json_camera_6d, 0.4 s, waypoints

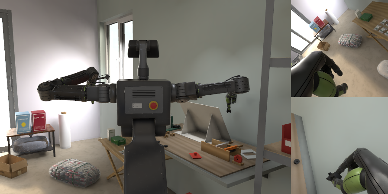R 605 80 1790, 11 94 32, 19 -34 92, 0, tips 15 36 124, 16 57 125, 7 45 63, -10 43 56, -22 42 51. L -360 31 1662, -1 99 14, 39 13 -91, 9, tips 15 -29 124, 15 -64 125, 7 -44 74, -10 -40 66, -22 -39 60. Base. Camera 571, 0 -99 -14
{"right": {"position": [0.605, 0.080, 1.790], "rotation": [-0.976, 0.043, 0.212, 0.185, -0.339, 0.922], "gripper": 0.000, "thumb": [0.015, 0.036, 0.124], "index": [0.016, 0.057, 0.125], "middle": [0.007, 0.045, 0.063], "ring": [-0.010, 0.043, 0.056], "little": [-0.022, 0.042, 0.051]}, "left": {"position": [-0.360, 0.031, 1.662], "rotation": [0.921, -0.049, 0.387, 0.390, 0.135, -0.911], "gripper": 0.009, "thumb": [0.015, -0.029, 0.124], "index": [0.015, -0.064, 0.125], "middle": [0.007, -0.044, 0.074], "ring": [-0.010, -0.040, 0.066], "little": [-0.022, -0.039, 0.060]}, "base": [0.000, 0.000, 0.000]}

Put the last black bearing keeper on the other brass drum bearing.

{"right": {"position": [0.565, 0.010, 1.855], "rotation": [-0.981, 0.155, -0.118, -0.170, -0.381, 0.909], "gripper": 0.000, "thumb": [0.016, 0.045, 0.121], "index": [0.017, 0.048, 0.122], "middle": [0.007, 0.045, 0.063], "ring": [-0.010, 0.043, 0.056], "little": [-0.021, 0.042, 0.050]}, "left": {"position": [-0.360, 0.031, 1.663], "rotation": [0.921, -0.050, 0.387, 0.390, 0.135, -0.911], "gripper": 0.009, "thumb": [0.015, -0.030, 0.124], "index": [0.015, -0.064, 0.125], "middle": [0.007, -0.044, 0.074], "ring": [-0.010, -0.040, 0.066], "little": [-0.022, -0.040, 0.059]}, "base": [0.000, 0.000, 0.000]}
